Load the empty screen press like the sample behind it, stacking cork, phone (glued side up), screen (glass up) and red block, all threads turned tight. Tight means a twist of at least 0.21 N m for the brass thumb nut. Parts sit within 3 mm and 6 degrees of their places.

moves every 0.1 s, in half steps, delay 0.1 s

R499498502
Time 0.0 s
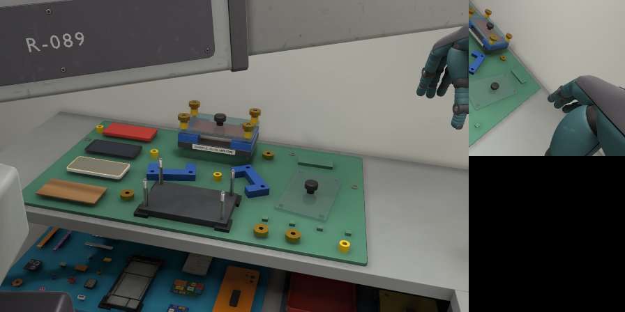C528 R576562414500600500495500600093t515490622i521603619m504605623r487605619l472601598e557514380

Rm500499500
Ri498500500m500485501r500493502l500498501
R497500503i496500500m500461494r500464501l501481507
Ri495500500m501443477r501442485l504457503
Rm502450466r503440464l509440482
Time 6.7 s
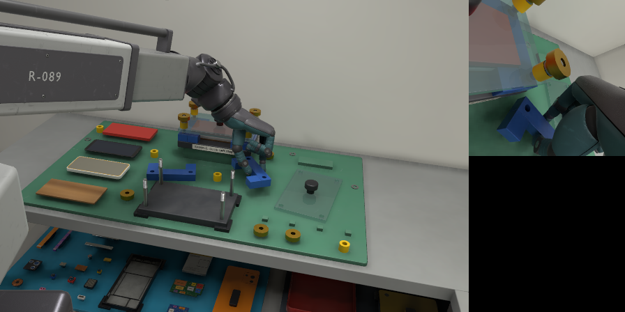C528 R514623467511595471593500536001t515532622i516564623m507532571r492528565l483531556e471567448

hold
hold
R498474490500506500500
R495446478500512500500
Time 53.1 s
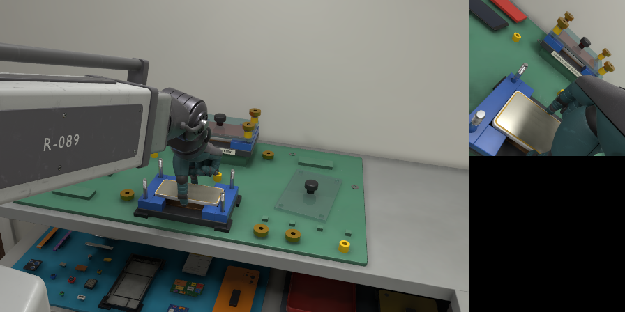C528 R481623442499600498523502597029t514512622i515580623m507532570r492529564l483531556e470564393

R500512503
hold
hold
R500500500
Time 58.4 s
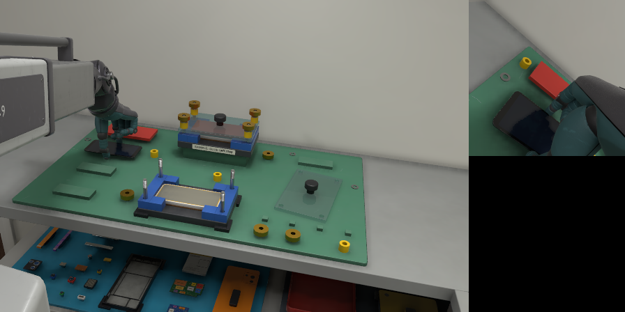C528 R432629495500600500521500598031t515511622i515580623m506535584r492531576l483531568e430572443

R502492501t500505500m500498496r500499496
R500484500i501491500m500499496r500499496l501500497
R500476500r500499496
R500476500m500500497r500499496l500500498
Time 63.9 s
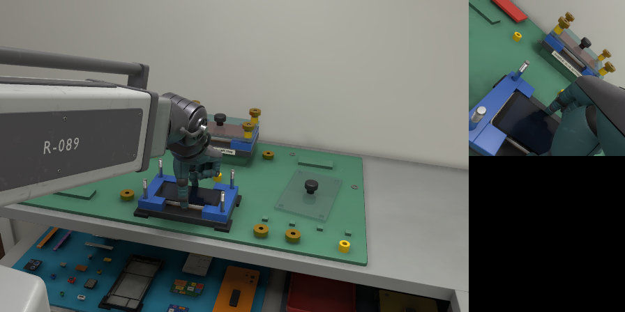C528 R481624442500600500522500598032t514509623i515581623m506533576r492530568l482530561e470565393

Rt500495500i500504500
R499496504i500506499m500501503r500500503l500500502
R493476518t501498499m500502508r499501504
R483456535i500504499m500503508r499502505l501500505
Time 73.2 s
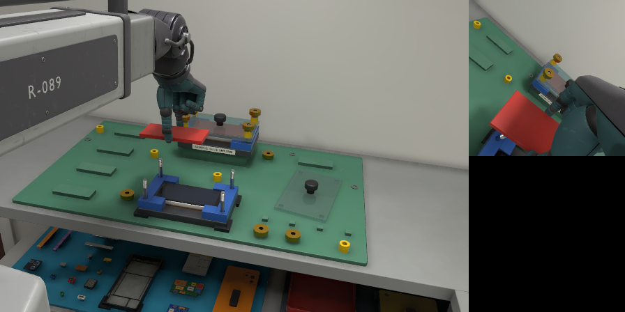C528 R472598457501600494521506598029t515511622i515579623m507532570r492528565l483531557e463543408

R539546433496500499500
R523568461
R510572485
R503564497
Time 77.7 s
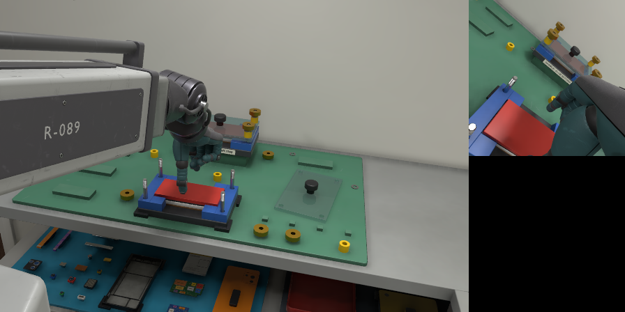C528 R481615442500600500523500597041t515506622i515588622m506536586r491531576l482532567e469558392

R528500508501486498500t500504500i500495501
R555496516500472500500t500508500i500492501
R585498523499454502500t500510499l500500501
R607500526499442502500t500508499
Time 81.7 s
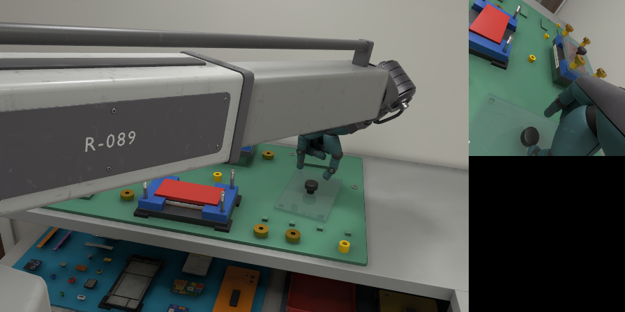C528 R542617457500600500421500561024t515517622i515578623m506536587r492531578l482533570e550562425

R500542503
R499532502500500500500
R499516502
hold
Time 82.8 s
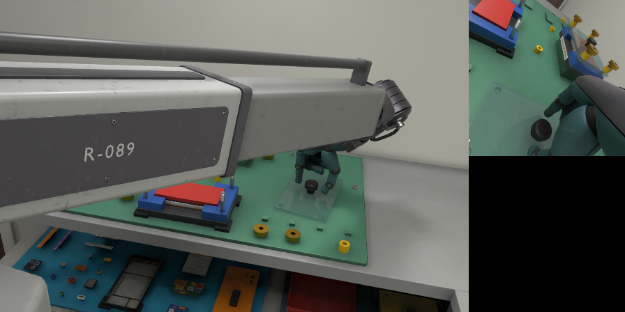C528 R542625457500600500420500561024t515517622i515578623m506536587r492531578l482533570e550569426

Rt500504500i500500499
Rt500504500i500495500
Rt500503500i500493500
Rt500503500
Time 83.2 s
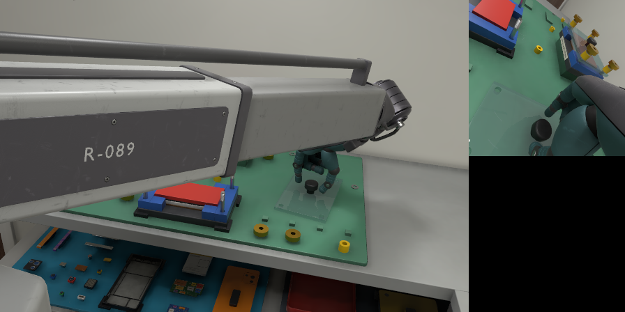C528 R542625457500600500420500561019t515522622i515577623m506536587r492531578l482533570e550569426

Rt500503500
Rt500503500i500498500
Rt500503500i500498500
Rt500504500
Rt500504500i500498500
Rt500504500
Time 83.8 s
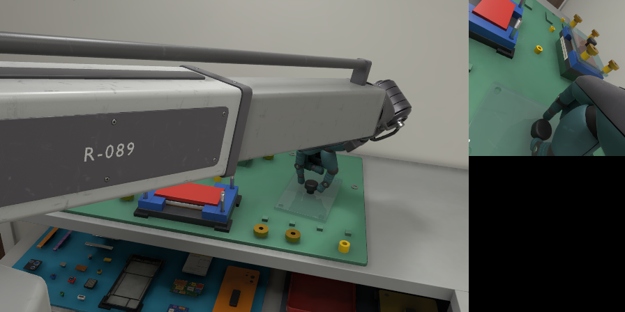C528 R542625457500600500420500561011t515527622i515571623m506536587r492531578l482533570e550569426

Rt500498500
hold
Ri500499500
Rt500499500
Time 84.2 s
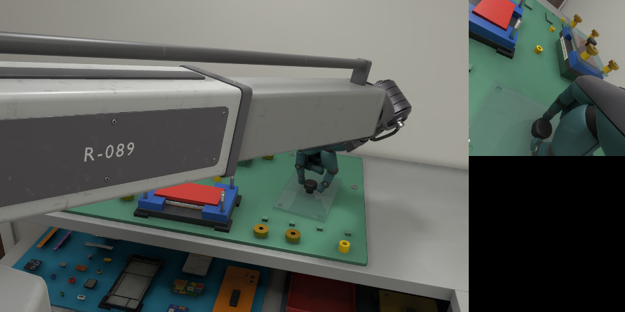C528 R542625457500600500420500561012t515526622i515570623m506536587r492531578l482533570e550569426

hold
Ri500499500
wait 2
Ri500499500
hold
Ri500498500
Rt500503499i500501500
Rt501507498i501496499m500499498r500500498l501499499
Rt501511497i501491499m500498496r500499496l501499496
Rt501511497i501490498m500498496r500499496l502499496
Rm500498496r500499496l502499496
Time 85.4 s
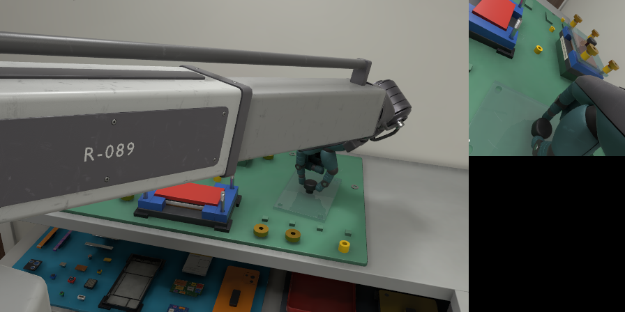C528 R542625458500600500420500561007t515530621i516568623m506535585r492531577l482532569e550569426

Ri501490498m500498496r500499496l502500496
Rm500498496r500499496l501499496
Rm500499496r500499496l501499496
R499498502m500499496r500499496l500499496
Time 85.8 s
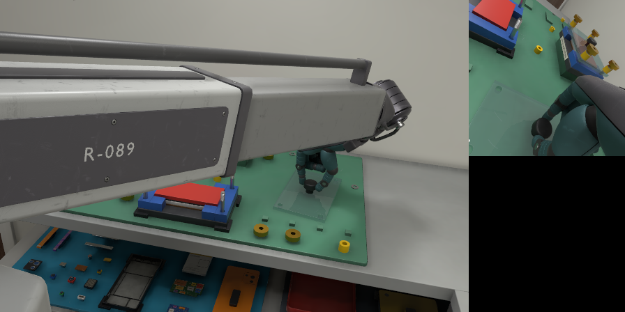C528 R542625457500600500420500561005t515530621i515567622m506533581r492530573l484531564e550569426

R499496502m500499496r500499496
R499490502t501510497m500499496r500499496l500500498
R499484502m500499496r500500496l500501498
R499476502
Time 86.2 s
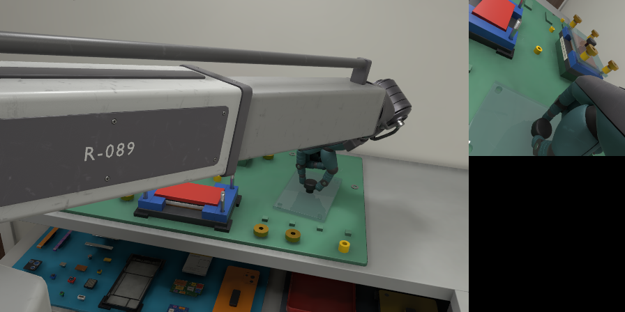C528 R542624458500600500420500561004t515530621i515567623m507532576r492528568l483530559e550568426

R500474500m500500497r500500497
R498480499
R497490500
R499496502m500501498r500501498
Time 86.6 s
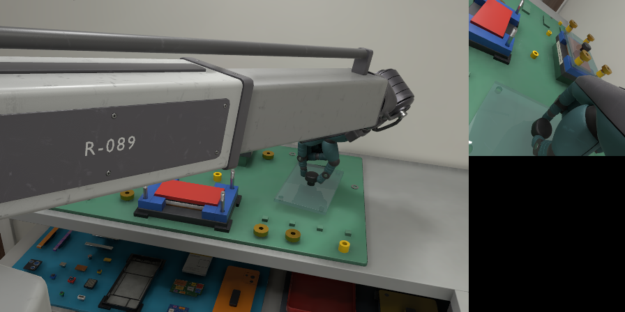C528 R542620457500600500420500561004t515530621i515567623m507531572r492528565l483531557e550565426

hold
hold
hold
R481478497500510500500
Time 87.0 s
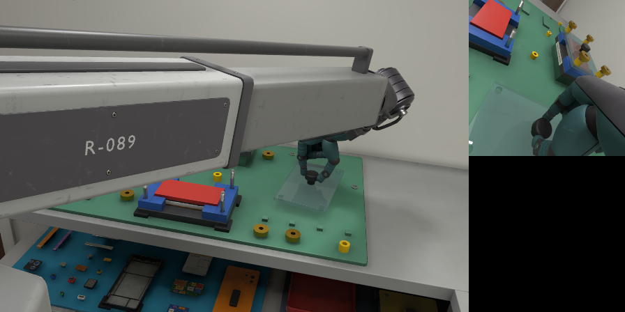C528 R542620457500600500420500561004t515530621i515567623m507532570r492529564l483531557e550564426

R462454491500522500500
R444434486500534500500
R432424484500542500500
R425428483500546500500
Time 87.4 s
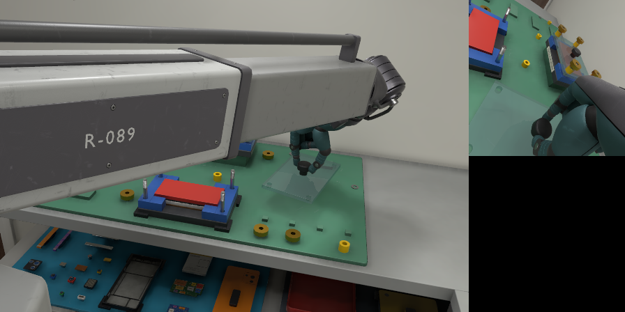C528 R536611456500600500430500572004t515530621i515567623m507532570r492529564l483531557e541557420

R426438481500548500500
R426460481500548500500
R426478484500546500500
R428494483499546502500
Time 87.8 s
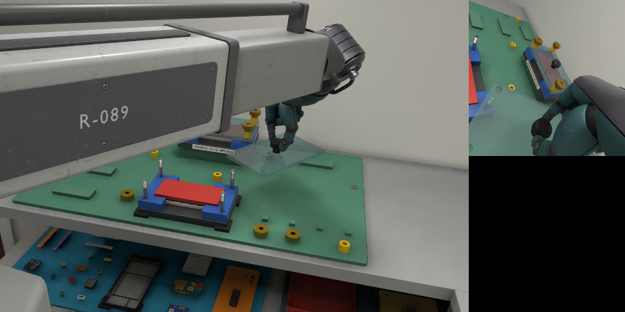C528 R520599452500600500459500591004t515530621i515567623m507532570r492529564l483531557e519546409

R428502483499546502500
R426506481500546500500
R426506481500546500500
R428506483500546500500
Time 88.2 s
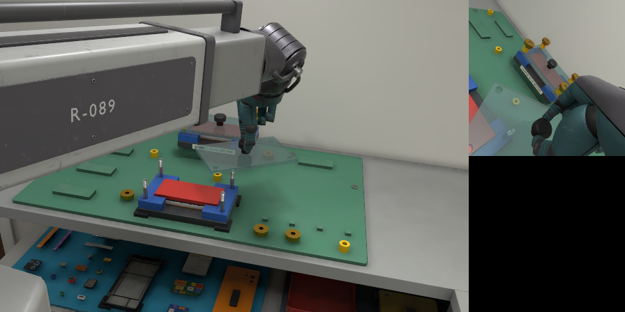C528 R505599448500600499492501600004t515530621i515567623m507532570r492529564l483531557e497545400

R429508484500546500500
R434508485500542500500
R441508486500538500500
R451510489500532500500
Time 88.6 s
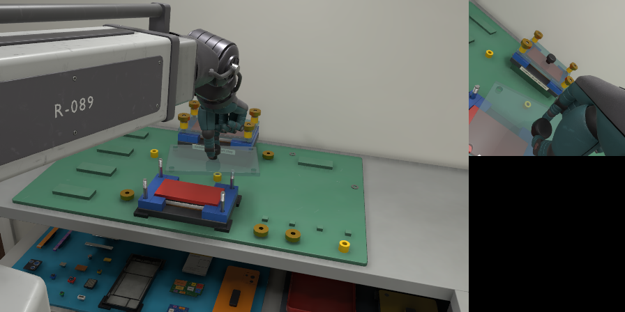C528 R490600444500600499525501597004t515530621i515567623m507532570r492529564l483531557e476546394

R462512491500526503500
R475514495499516502500
R486514498499508502500
R494510500500504500500
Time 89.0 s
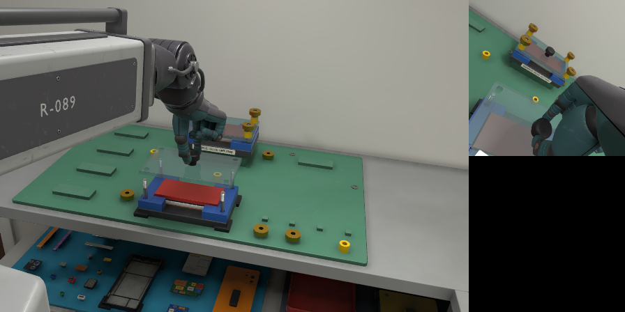C528 R481603441499600500543501590004t515530621i515567623m507532570r492529564l483531557e465548392

hold
hold
hold
hold
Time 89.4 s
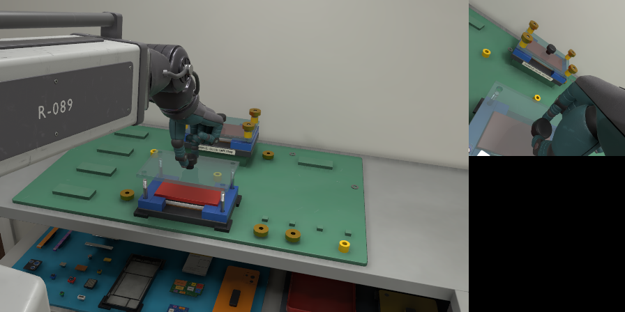C528 R481604441499600500544501590004t515530621i515567623m507532570r492529564l483531557e464549392

hold
hold
R502500501
hold
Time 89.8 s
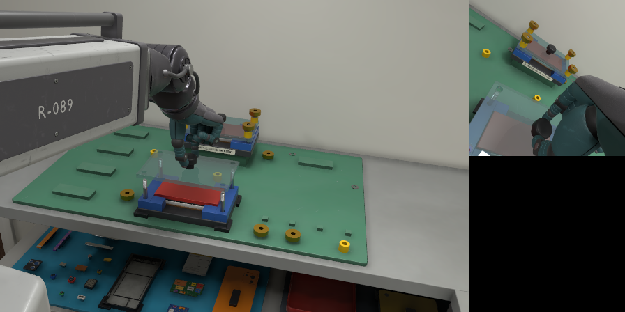C528 R481604441499600500544501590004t515530621i515567623m507532570r492529564l483531557e464549392

hold
hold
R502500501
R503504503500498503500
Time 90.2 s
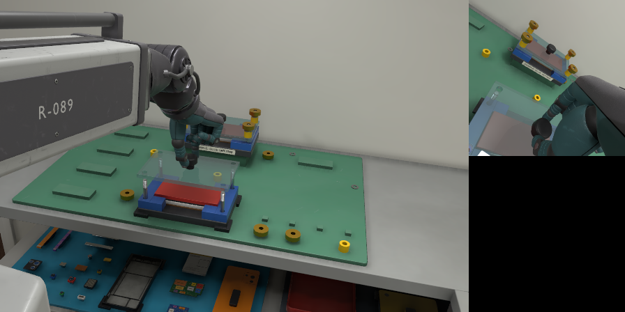C528 R481604441499600500544501590004t515530621i515567623m507532570r492529564l483531557e464549392

R502508504502496504500
R500508503502498501500
R500508500
R500506500
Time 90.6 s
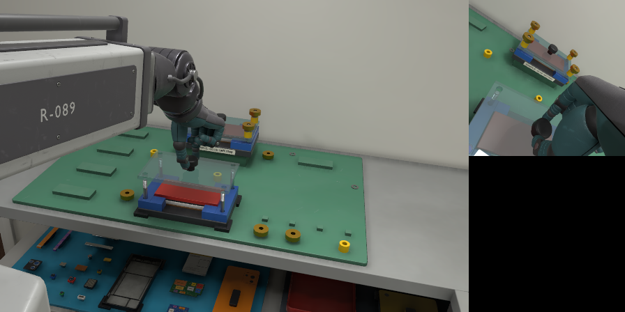C528 R481606441498600501543501590004t515530621i515567623m507532570r492529564l483531557e465551392

R502506501
R500508503
R500510503
R500510503
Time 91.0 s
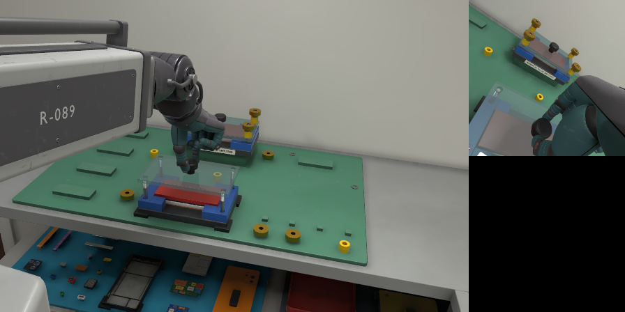C528 R481607441498600500543501590004t515530621i515567623m507532570r492529564l483531557e465552392

R500510500
R500510500
R502508501
R502506501
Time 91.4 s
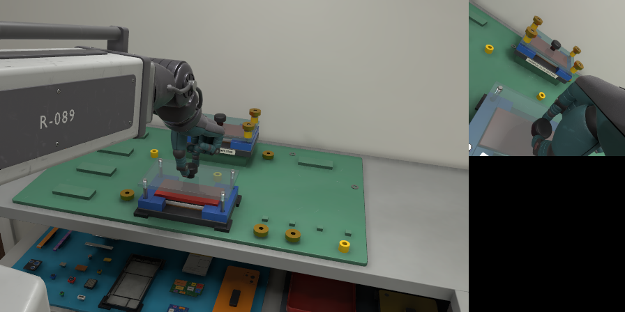C528 R481610441498600500543500590004t515530621i515567623m507532570r492529564l483531557e465554392

R499504502t500510497r499500498
R499506502
R500508503
R502510501
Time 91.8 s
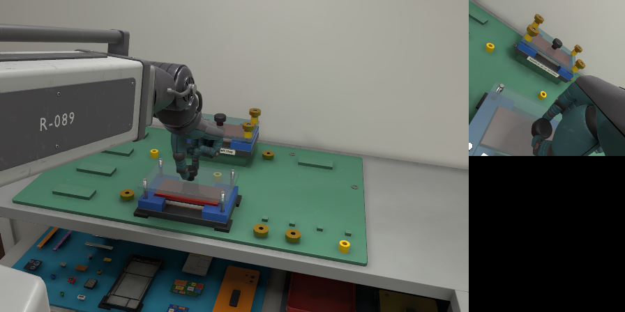C528 R481611441498600500543501590004t515530621i515567623m507532570r492529564l483531557e465555392

R502512501
R502512501
R502512501
R499510502
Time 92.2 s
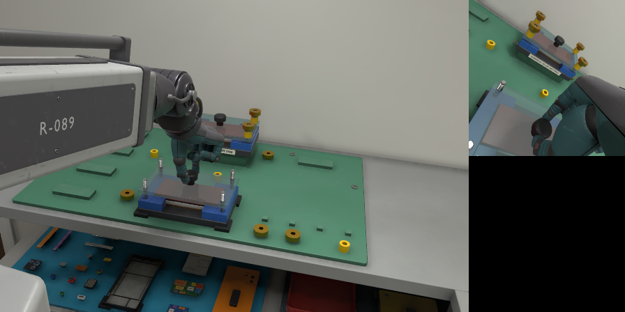C528 R481613441498600500543501590004t515530621i515567623m507532570r492529564l483531557e465557392

R499510502
R500508503
R502504501
hold
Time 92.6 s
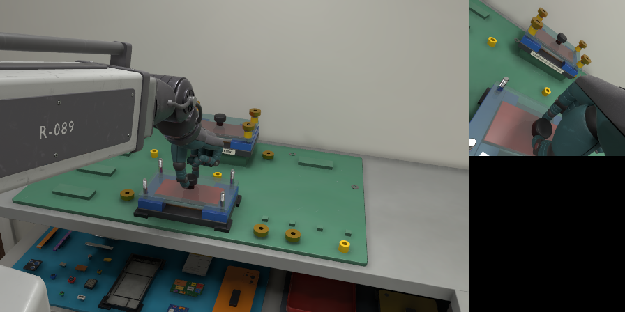C528 R481616441498600500543501590004t515530621i515567623m507532570r492529564l483531557e465559392

hold
R500504503t499507498i501493499r500500499
Rt500502500i500498500
Rt500499500i500501500r499500500l499500500
R502502501r499500500l499500500
Rt500499500i500501500r500500499l501500500
R500498503t500499500i500501500r501500500l501500500
R504474511t500497500i500503500
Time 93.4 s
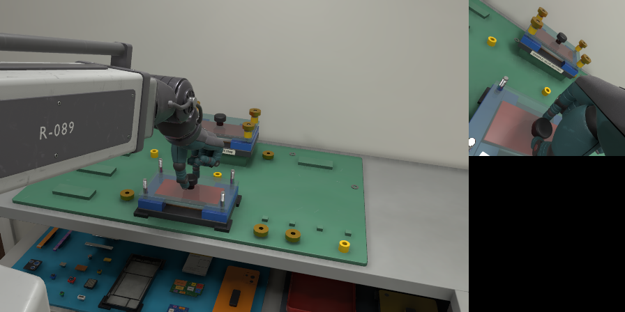C528 R481616441498600500543501590007t515528621i515569623m507532570r492529564l482531556e466559392

R512452526
R527460560498500499500i500501500
R541486591t500497500m500501507r499500503l500501504
R541518596500500497500t500496500i500501500m500501506r499501509l500500508
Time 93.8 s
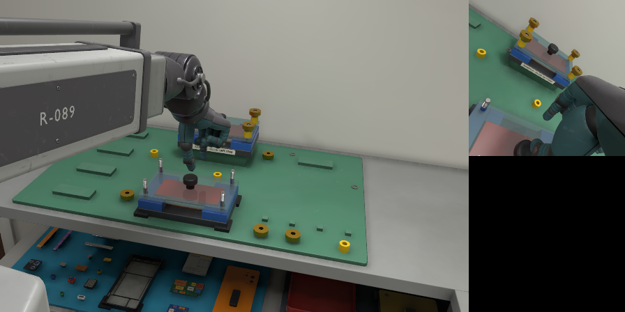C528 R485608450498600500543501590011t515526621i515571623m507532570r492529565l482531556e468553398

R536542581m500502511l500501510
R527550563m500502507l500500505
R522544548i500501500m500502506r500501503l500501502
R512534529r500501503l500501502
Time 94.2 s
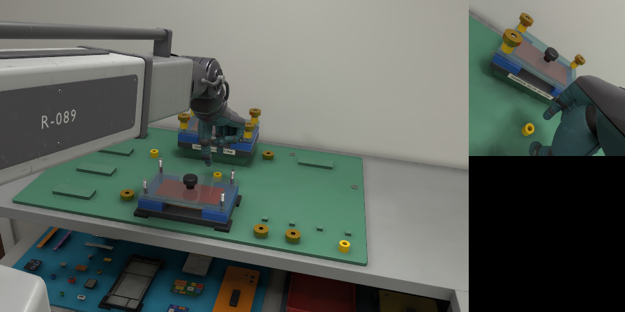C528 R492616466499600500543501590016t515522621i515573623m507534581r492530574l482531565e475559416

R505524515m500501503r500501503
R502512507m499501503r500501503l500501505
hold
R500502500m500501502l500500503
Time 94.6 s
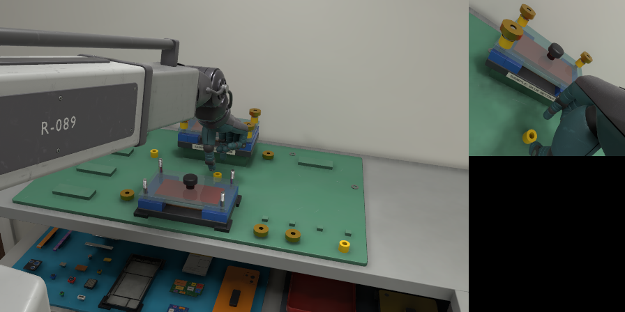C528 R493621469499600500543500590017t515522621i515573623m506536585r492531577l482532569e477564420

R500502500498500499500
hold
Rm500500501
R500502500t500501500
R500520500t500504500i500497500
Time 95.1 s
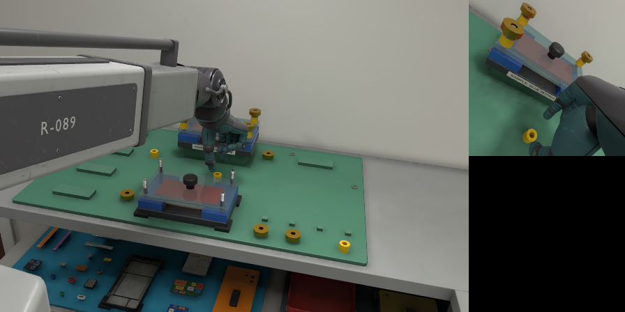C528 R493621469500600499543501590018t515522621i515573623m507536586r492531578l482532570e477564420

R500536500
R499538502t500504500
R499528502503500500500i500498500
R500516500t500503501i500498500
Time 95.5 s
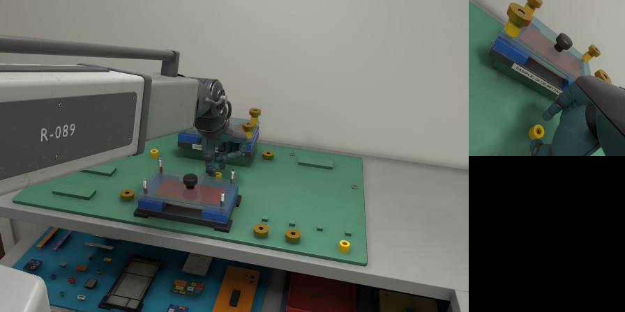C528 R493626469500600499543501590012t515526621i516571623m507536587r492531578l482532570e477569420

R502506501500500500500i500498500
Rt500504500i500498500
Rt500505500i500497500
Rt500505500
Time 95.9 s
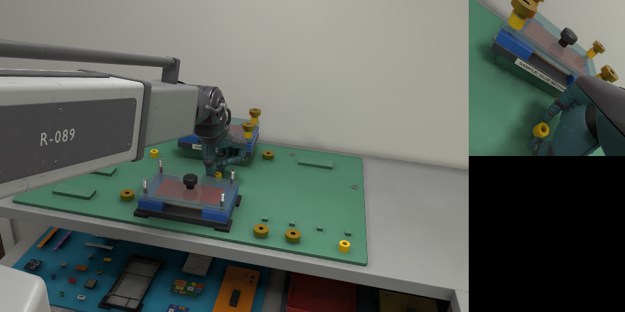C528 R493629469500600500543500590008t515529622i516568623m506536587r492531578l482532570e477571420

Rt500504500i500497500
Rt500504500i500496500
R500500500t499504500i500495499
Rt500504500i501495499
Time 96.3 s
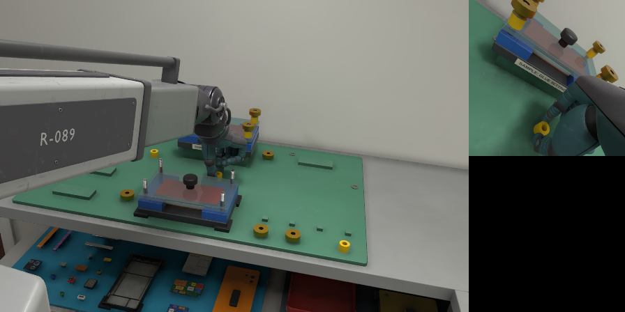C528 R493629469500600500543500590001t515534622i516565623m506536587r492531578l482532570e477571420

Rt500503498m500500499r500500499
R499494502t501507497i501493499m500498496r500499496l501499497
R499488502l502499496
R502480501m500498496r500499496
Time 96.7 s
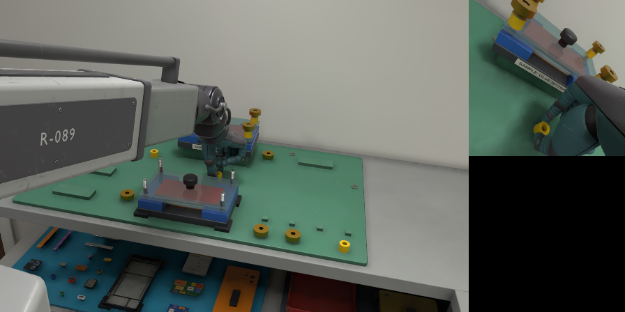C528 R493628469500600500543500590000t515535622i516563622m507536585r492531577l482532570e477570420

R502476501t501507498i501492499m500498496r500499496l502499496
R500480500m500498496r500499496l501499496
R499488502t501508497m500499496r500499496l501499496
Ri501494499m500499496r500499496
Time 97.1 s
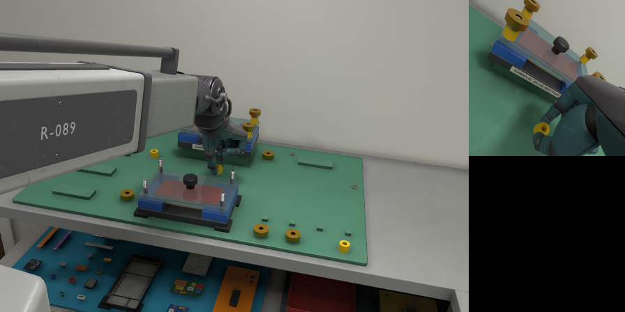C528 R493624469500600500543500590000t515535622i516562622m507533580r492530573l483530564e477567420

Rm500499496r500499496l501500498
hold
Rm500500497r500500496l500501499
R501496498500498500500
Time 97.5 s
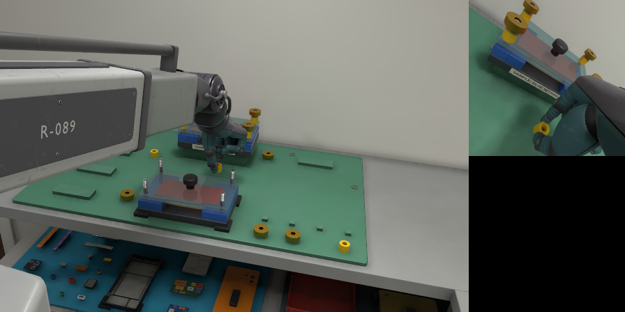C528 R493623469500600500543500590000t515535622i516562622m507532576r492528569l484530561e477566420

R506476487500488500500
R512452474500476500500
R521432457500462500500
R526422446500450500500
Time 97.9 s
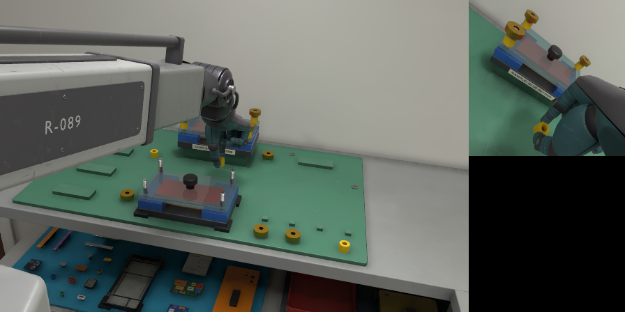C528 R494618466500600500535500594000t515535622i516562622m507532574r492529567l483531559e479562416

R528440440499444502500
R528464443499446502500
R525488453500454500500
R519504463500464500500
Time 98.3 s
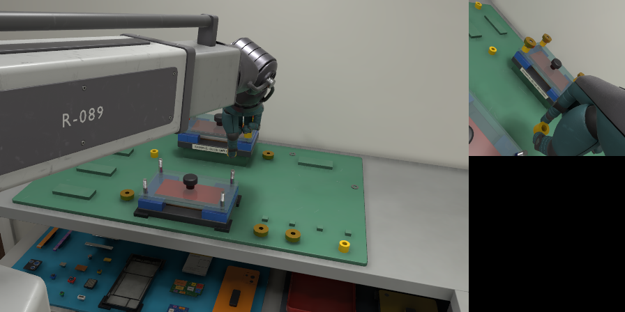C528 R501605453501600500494500600000t515535622i516562622m507532574r492529567l483531559e492551405

R512512476499476502500
R506514487499486502500
R501510496
hold
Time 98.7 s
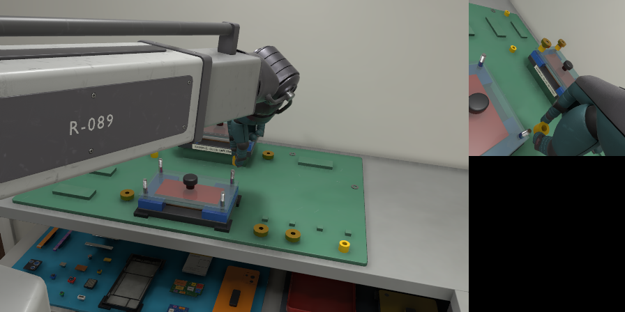C528 R503607448500600501478499598000t515535622i516562622m507532574r492529567l483531559e499552401

R502500501
hold
hold
R496504502
R492506501
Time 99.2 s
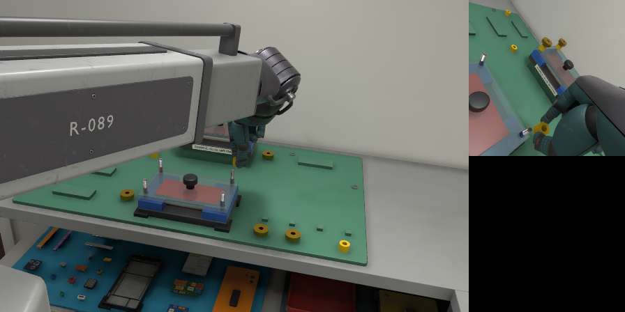C528 R503607448500600500478500598000t515535622i516562622m507532574r492529567l483531559e499553401

R490508499
R491508498
R494508500
R499508502
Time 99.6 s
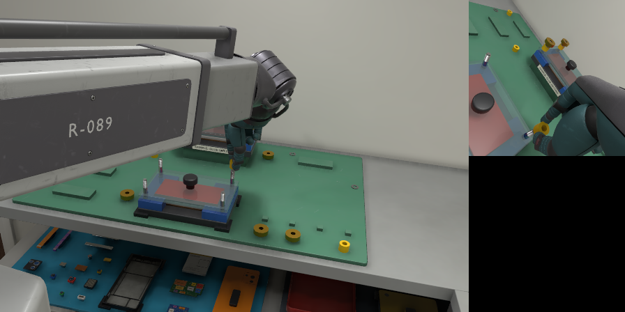C528 R501609447500600500478500598000t515535622i516562622m507532574r492529567l483531559e498554400

R500508503
R502510501
R499510502
R499512502
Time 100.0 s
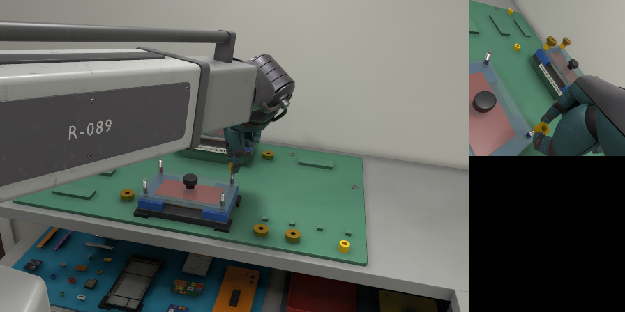C528 R501610447500600500478500598000t515535622i516562622m507532574r492529567l483531559e498555401

R499512502
R500512500
R500510500t502508498m500500499r500500497l501500500
R500510503
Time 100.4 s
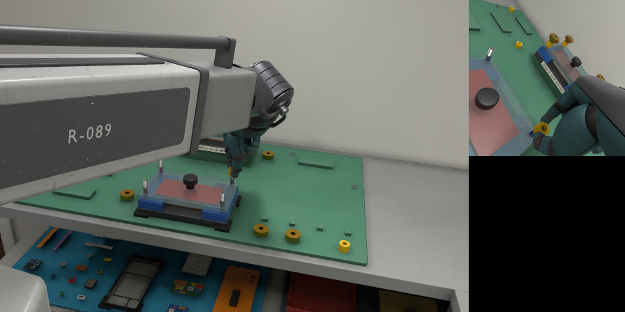C528 R501613447500600500478500598000t515535622i516562622m507532574r492529567l483531559e498557401

R500512503
R499512502
R500510500
R500510500
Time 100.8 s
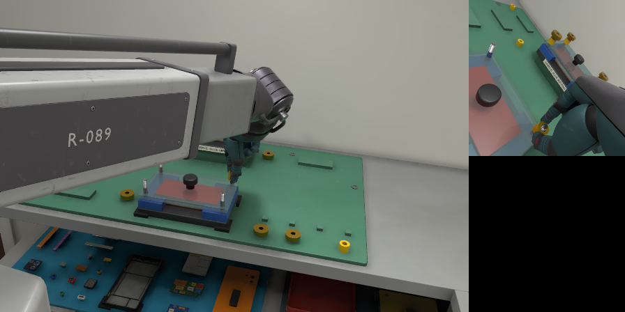C528 R501615447500600500478500598000t517535622i516562622m507532573r492529566l483531559e498559401

R500512503
R500510503
hold
hold
